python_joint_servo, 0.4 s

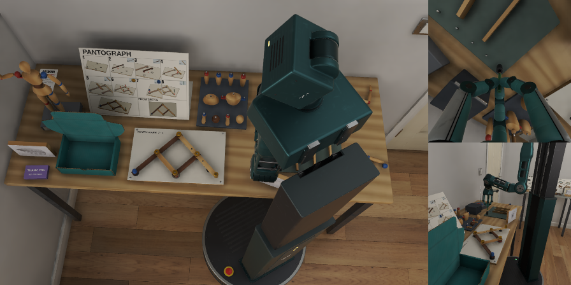R joints 34 -7 111 -38 -91 -112, 275 -213 907, 0 -1 -100, 29 96 -1, 3, tips 0 -10 152, 8 4 152, -9 5 152. Torso joints 812. Base. Camera -245 355 2328, 36 -19 -92, -48 -88 0
arm.servo_j([0.588, -0.114, 1.944, -0.667, -1.583, -1.953])
arm.gripper.move(0.003)
arm.move_thumb(0.000, -0.010, 0.152)
arm.move_index(0.008, 0.004, 0.152)
arm.move_middle(-0.009, 0.005, 0.152)
torso.move(0.812)
base.move(0.000, 0.000, 0.000)

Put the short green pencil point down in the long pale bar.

arm.servo_j([0.137, -0.235, 2.119, -0.825, -1.748, -1.747])
arm.gripper.move(0.000)
arm.move_thumb(0.000, -0.006, 0.150)
arm.move_index(0.001, 0.001, 0.149)
arm.move_middle(-0.003, 0.002, 0.148)
